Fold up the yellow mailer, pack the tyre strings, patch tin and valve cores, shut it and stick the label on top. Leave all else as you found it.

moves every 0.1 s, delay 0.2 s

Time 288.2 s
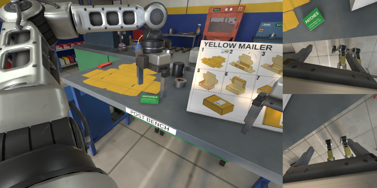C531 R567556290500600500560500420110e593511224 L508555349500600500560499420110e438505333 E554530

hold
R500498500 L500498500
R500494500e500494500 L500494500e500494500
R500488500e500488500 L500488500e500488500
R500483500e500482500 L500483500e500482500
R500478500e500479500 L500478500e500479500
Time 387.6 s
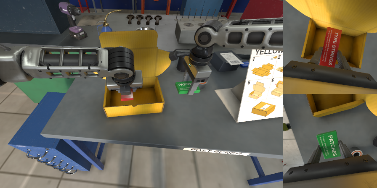C549 R547597341499600500489500599054e599523294 L487597338495590544599500511047e418541301 E500549

hold
hold
L499513508
L498526515
L499532512
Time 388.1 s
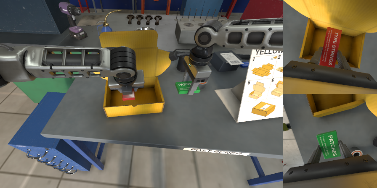C549 R547597341499600500489500599054e599523294 L487597339496590544599499511047e419541302 E500549

L500531506
L500532501e504513498
L500531500
L500530500
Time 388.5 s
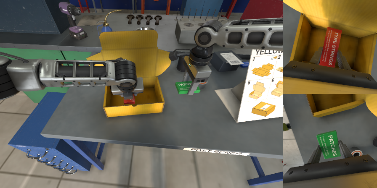C549 R547597341499600500489500599054e599523294 L487611343495590544599500511047e420548301 E500549

L500527500
L500516499
hold
hold
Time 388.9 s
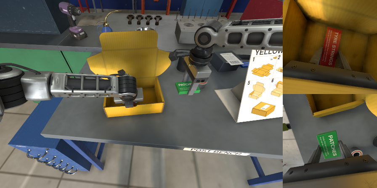C549 R547598341499600500489500599054e599523294 L487624343495590544599500511047e422554300 E500549

hold
hold
L500500500500500500510
L500500500500500500509
hold
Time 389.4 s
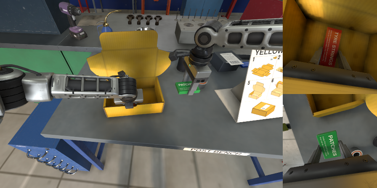C549 R547598341499600500489500599054e599523294 L487624343496590544599500511052e422555299 E500549

hold
L500492498
L501477493
L501463488e493480504
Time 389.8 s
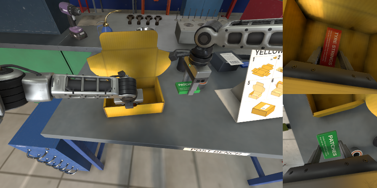C549 R547598341499600500489500599054e599523294 L487624343496590544599500511056e422555299 E500549

L501455485
L495455483499502501500
L485459482497505501500
L472468481495509502500
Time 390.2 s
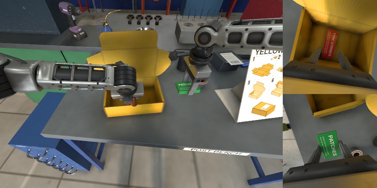C549 R547597341499600500489500599054e599523294 L487607338496590544599499510056e420548301 E500549

L461477481493512502500
L455483482493513503500e455482474
L453485482493514503500e454482468
R491500500 L453485481492514503500
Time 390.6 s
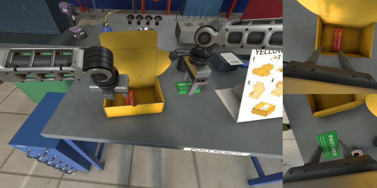C549 R547597341499600500489500599054e599523294 L474595329499593537600502496056e406540296 E500549

R475500501 L454485481492514503500
R459501503 L453485482492514503500
R450501503 L452485482492514503500
R445501502 L453484482493514502500
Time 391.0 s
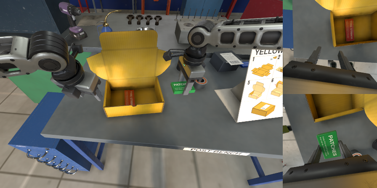C549 R540598341499600500489500599054e596524296 L454588321502596527597505475056e388533281 E500549

R444500503e454502518 L454485481493514503500
R449500503e456500514 L453484481493515503500
R457500502500501500500 L453484481492515503500
R471501501 L453484482492514503500
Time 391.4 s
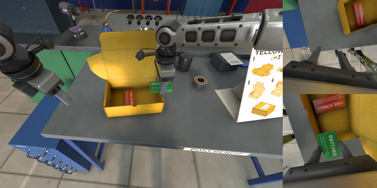C549 R517598343500600500489500599054e578525304 L434581313503599516589505455056e377530262 E500549

R487501500 L453485482492514503500
L457486483493513503500
L464488486495511503500
L476492491496508502500
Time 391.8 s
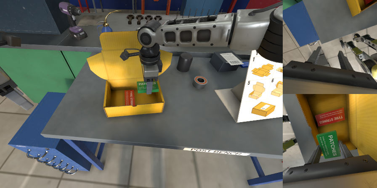C549 R507599343500600499490501599054e567526307 L414575305502600504578501437056e372530246 E500549

R500499501 L489496496
hold
hold
hold
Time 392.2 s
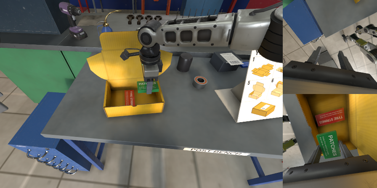C549 R507598343500600500490500599054e567526307 L406572302501600500571499430056e371530240 E500549

R500514504500499500500
R499528507
R499535505500499500500
R499532503
R500531501e494516500
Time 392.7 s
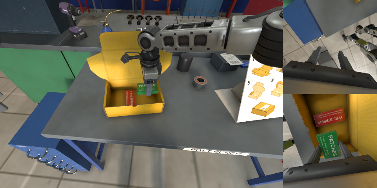C549 R507604344500600499489501599054e565530307 L406572302500600500571500430056e371530240 E500549

R500531500e493515500
R500529500e494515499
R500525499e494514499
R500515500
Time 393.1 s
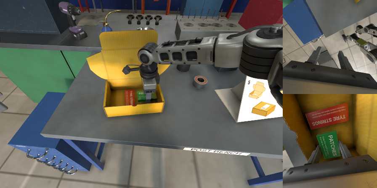C549 R506617345500600500489500599054e562537307 L406571302500600500571500430056e371530240 E500549

R500506500
hold
hold
R500499500500500500510 L484495493499503502527
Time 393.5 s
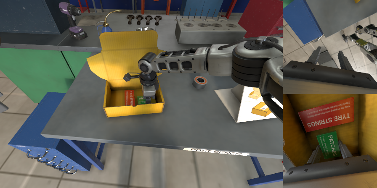C549 R506625345500600500489500599054e561542307 L406572302500600500571500430056e371530240 E500549

R500497500500500500509 L468489486497507504500
R500485499 L457484482496509505500
R500473500 L454482481496509506500
R500469501 L458484482496508506500
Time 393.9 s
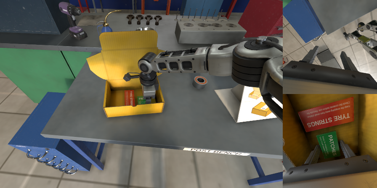C549 R506625345500600500488500599064e561541307 L399570299497600498568500427083e371530236 E500549

R500472500 L466488484496507505500e499504488
R500474500e504483500 L470489486497507504500e501502489
R501473500 L469488485497507505500
R502471499 L467486483497507506500
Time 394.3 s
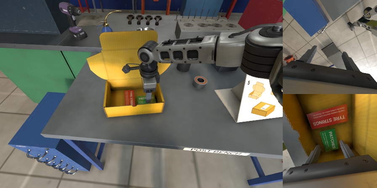C549 R506613345500600500488500599063e564535307 L382563292489599493558501419083e371530229 E500549

R504471497 L466486481497507506500e504484480
R514474489500503500500 L462484477496508506500e505481476
R527478480500506500500 L458482473496510507500e507480473
R536484473500507500500 L457480470497511508500e510478470
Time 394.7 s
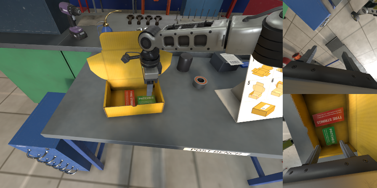C549 R507601344500600500488500599063e566528307 L368558284481598490550501413083e372527222 E500549

R539488471499507500500 L457479468497511508500e514472467
R540492470499507500500 L458480467497510508500e518466468
R541492470499508500500 L459480468497510508500e521465471
R541492469500508500500 L465481471497509508500e518476477
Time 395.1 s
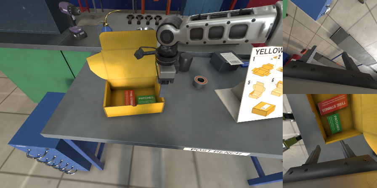C549 R521593334499600500498500600063e583521302 L349549272470595489536501407083e376517209 E500549

R540491469499508499500 L472485476498508507500e512489484
R540491470499507499500 L483492486499505504500
R540491471499507500500
R540492470499508500500e537499459
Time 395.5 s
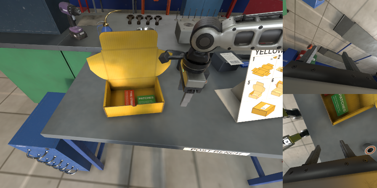C549 R538589322499600500509500600063e602518291 L334541260458590490523500403083e383507199 E500549

R539492471500508500500 L501500500
R534492475500506499500
R527494480499505499500
R515497488
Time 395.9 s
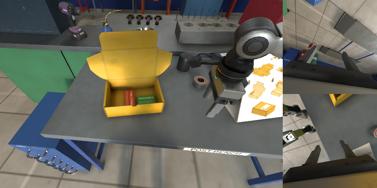C549 R555585309499600500521500598063e618518273 L333541258457590491522500402083e384507198 E500549

R505499496
hold
hold
hold
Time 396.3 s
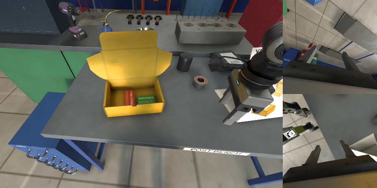C549 R563584303500600500525500597063e623520264 L333541258457590491522500402083e384507198 E500549

B500500497
B500500491
B500500483
B500500476
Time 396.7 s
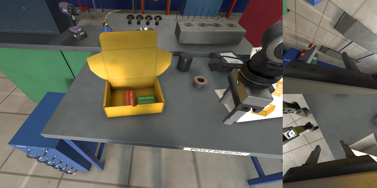C549 R563584303500600500525500597063e623520265 L333541258457590491522500402083e384507198 E500549

R501500499 L500500501 B500500469
B500500463
L500500501 B500500457
B500500451
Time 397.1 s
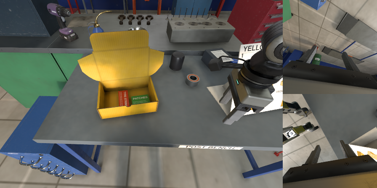C549 R563584303500600500525500597063e623520265 L333541258457590491522500402083e384507198 E500549

B500500444
L501500501 B500500439
B500500434
R501500500500501500500 B500500430
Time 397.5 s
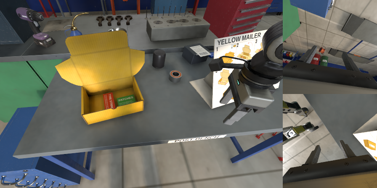C549 R563584303500600500525500597063e623520264 L333541259457590491522500402083e384507198 E500549

B500500426
B500500423
B500500420
B500500418
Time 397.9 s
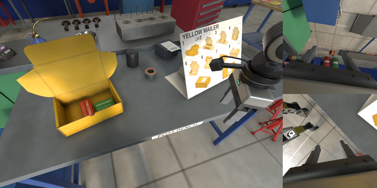C549 R563584303500600500526500597063e623520264 L333541259457590491522500402083e383507199 E500549

L500500501 B500500416
B500500415
B500500415
B500500415
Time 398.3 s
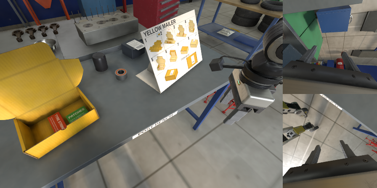C549 R563584303500600500526500597063e623520264 L333541259457590491522500402083e383507199 E500549

B500500415
B500500417
B500500419
B500500422
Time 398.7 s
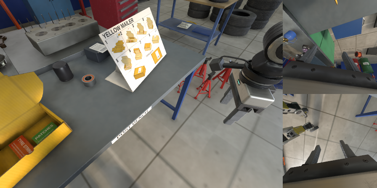C549 R563584303500600500526500597063e623520264 L333541259457590491522500402083e383507199 E500549

B500500425
L500500499 B500500428
B500500432
B500500437
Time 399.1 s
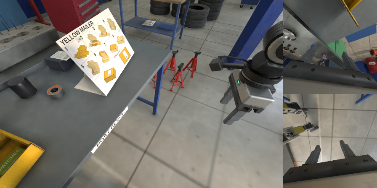C549 R563584303500600500526500597063e623520264 L333541259457590491522500402083e383507199 E500549

B500500443
B500500448
R499500500 L499500499 B500500454
B500500460
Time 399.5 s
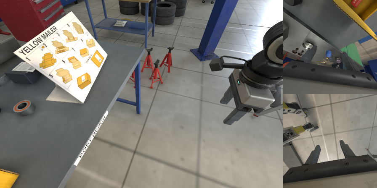C549 R563584303500600500526500597063e623520264 L333541259457590491522500402083e383507199 E500549

B500500467
B500500473
B500500480
L500500499 B500500488
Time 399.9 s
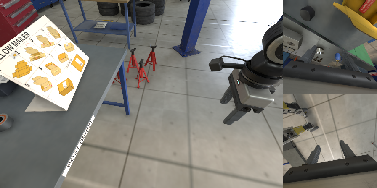C549 R563584303500600500526500597063e623520264 L333541259457590491522500402083e383507198 E500549

R499500501500499500500 B500500495
L500500499
hold
hold
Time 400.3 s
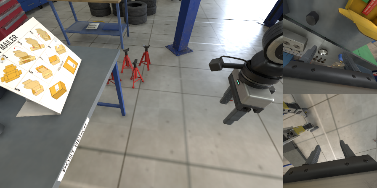C549 R563584303500600500525500597063e623520265 L333541258457590491522500402083e384507198 E500549

hold
B501500500
B506500500
B514500499
B522500499
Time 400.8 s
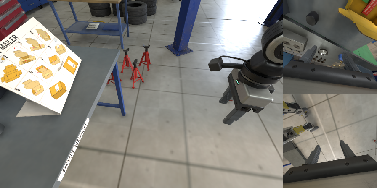C549 R563584304500600500525500597063e623520265 L333541258457590491522500402083e384507198 E500549

B530500499
B537500499
B544500498
B550500498
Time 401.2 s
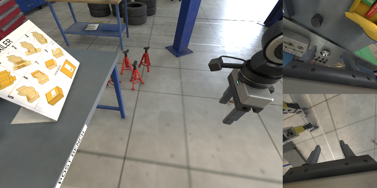C549 R563584304500600500525500597063e623520263 L333541258457590491522500402083e384507196 E500549

B555500498
B560500498
B564500498
B567500498
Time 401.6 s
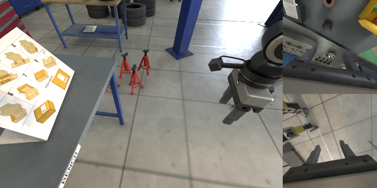C549 R563584303500600500525500597063e623520262 L333541258457590491522500402083e384507195 E500549

B570500498
B572500497
B573499497
B572499497
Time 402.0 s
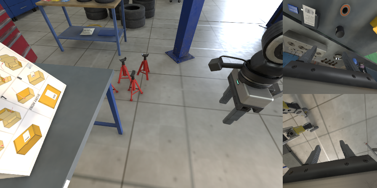C549 R563584303500600500525500597063e623520261 L333541258457590491522500402083e384507194 E500549

B571500498
B569500498
B567500498
B564500498
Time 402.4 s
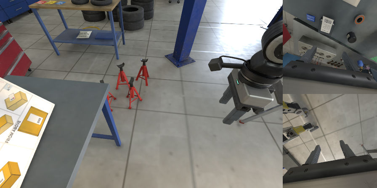C549 R563584303500600500525500597063e623520261 L333541258457590491522500402083e384507194 E500549

B560500498
B554500498
B549500498
B543500498
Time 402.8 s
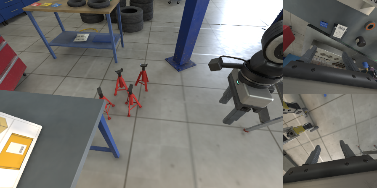C549 R563584303500600500525500597063e623520262 L333541258457590491522500402083e384507195 E500549

B536500499
B528500499
B521500499
B514500499
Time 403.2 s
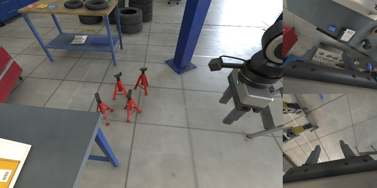C550 R563584303500600499525501597063e623520263 L333541258457590491522500402083e384507196 E500549

hold
hold
hold
hold
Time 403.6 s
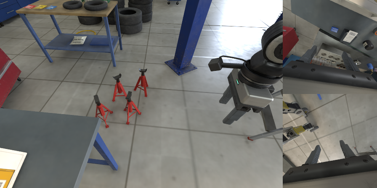C550 R563584303500600499525501597063e623520264 L333541258457590491522500402083e384507198 E500549

hold
hold
hold
L490510494500501498500
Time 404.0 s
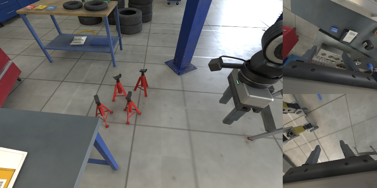C549 R563584303500600500525500597063e623520265 L333541258457590491522500402083e384507198 E500549

L480521489501502496500
L472530485501502494500
L469533483501503493500
L469536483501503494500
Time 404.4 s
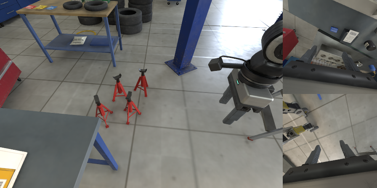C549 R563584303500600500525500597063e623520265 L327547255461592492520500402083e384508197 E500549

L472538485501503495500
L476542487501502495500
L481545489501502496500
L486547492500501498500
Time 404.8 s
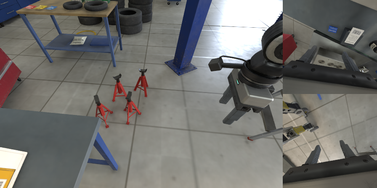C549 R563584303500600500525500597063e623520265 L314563248469595495516500401083e382513198 E500549

L491549495500501499500
L495550498
L498549499
L500543500
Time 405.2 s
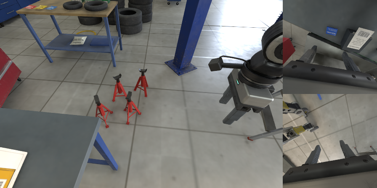C549 R563584303500600500525500597063e623520265 L309584245473596496514500401083e379519201 E500549

L501533500500500500500
L501518500
L500506500
hold
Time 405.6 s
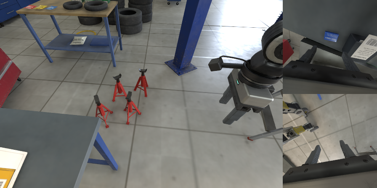C549 R563584303500600500525500597063e623520265 L309600245472596496514500401083e377523204 E500549

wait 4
L500499499
hold
hold
hold
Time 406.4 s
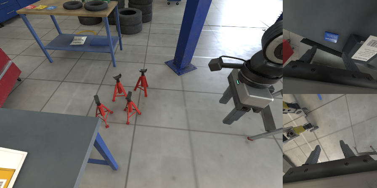C549 R563584303500600500525500597063e623520265 L309601245472596496514500401083e377523204 E500549

L499517500
L499534500
L499543501
L499542501
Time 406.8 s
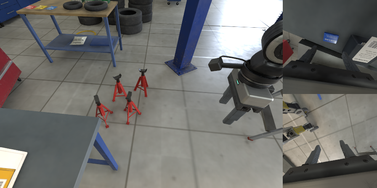C549 R563584303500600500525500597063e623520265 L309605245473596496514500401083e376524205 E500549

L500537500
L500529500
L500517500
hold
